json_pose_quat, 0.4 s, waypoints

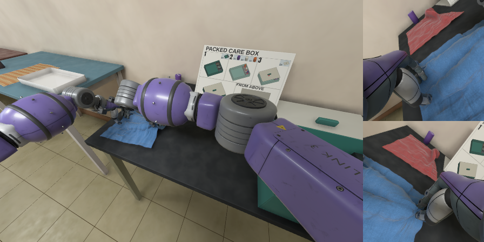R 608 114 54, 0 0 -100, 92 -40 0, 0, tips 16 32 124, 23 45 124, 4 46 125, -12 47 122. L 668 283 17, 6 -1 -100, -91 40 -6, 33, tips 15 -23 125, 21 -71 126, 4 -71 125, -12 -72 121. Base. Head 0 42. Camera 190 0 442, 74 0 -67, 0 -100 0
{"right": {"position": [0.608, 0.114, 0.054], "rotation": [0.001, 0.836, 0.548, 0.002], "gripper": 0.000, "thumb": [0.016, 0.032, 0.124], "index": [0.023, 0.045, 0.124], "middle": [0.004, 0.046, 0.125], "ring": [-0.012, 0.047, 0.122]}, "left": {"position": [0.668, 0.283, 0.017], "rotation": [0.021, -0.545, 0.838, -0.022], "gripper": 0.033, "thumb": [0.015, -0.023, 0.125], "index": [0.021, -0.071, 0.126], "middle": [0.004, -0.071, 0.125], "ring": [-0.012, -0.072, 0.121]}, "base": [0.000, 0.000, 0.000], "head": [0.001, 0.739]}

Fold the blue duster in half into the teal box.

{"right": {"thumb": [0.017, 0.050, 0.118], "index": [0.020, 0.037, 0.120], "middle": [0.004, 0.042, 0.123], "ring": [-0.012, 0.048, 0.122]}, "left": {"position": [0.668, 0.283, 0.013], "rotation": [0.009, -0.545, 0.838, -0.006], "thumb": [0.015, -0.023, 0.124], "index": [0.021, -0.071, 0.125], "middle": [0.004, -0.071, 0.126]}, "head": [0.001, 0.737]}
